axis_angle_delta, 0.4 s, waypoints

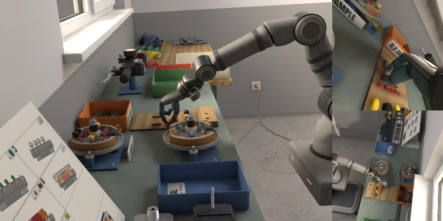R 585 -57 22, 6 -9 -99, 96 -27 8, 0, tips 13 30 104, 13 50 105, 5 36 62. Base. Camera 569 1071 463, 2 -94 -34, -100 0 -5

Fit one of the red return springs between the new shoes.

position: -1.1 0.4 2.5; rotation: 0.25 0.93 0.25 6.8; gripper: 0.0; thumb: 0.1 0.7 -0.2; index: 0.1 -0.7 -0.2; middle: 0.0 0.0 -0.3
base: 0.0 0.0 0.0
